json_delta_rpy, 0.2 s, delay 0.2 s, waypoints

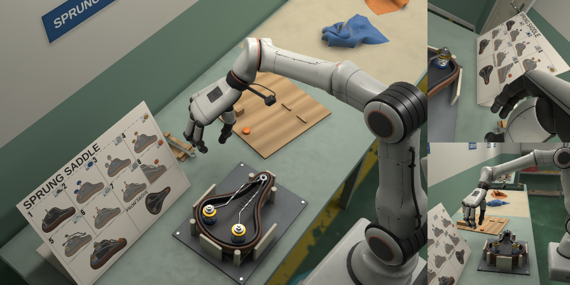R 600 82 127, 0 2 -100, 39 92 2, 38, tips 21 36 177, 34 95 178, 9 96 178, -14 57 93, -30 55 84. Base. Camera -53 742 1256, 44 -45 -77, -72 -70 -1

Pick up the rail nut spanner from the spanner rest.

{"arm": {"position": {"x": 49.1, "y": -22.0, "z": -20.0}, "rotation": {"roll": -0.7, "pitch": 0.3, "yaw": 12.9}, "grip": 0.26, "thumb": {"thumb_x": 0.0, "thumb_y": 1.0, "thumb_z": 0.0}, "index": {"index_x": 0.0, "index_y": -0.7, "index_z": 0.0}, "middle": {"middle_x": 0.0, "middle_y": -1.0, "middle_z": 0.0}, "ring": {"ring_x": 0.0, "ring_y": 0.0, "ring_z": 1.1}, "little": {"little_x": 0.1, "little_y": 0.0, "little_z": 1.2}}, "base": {"forward": -0.3, "left": -0.1, "turn_left": 0.0}}
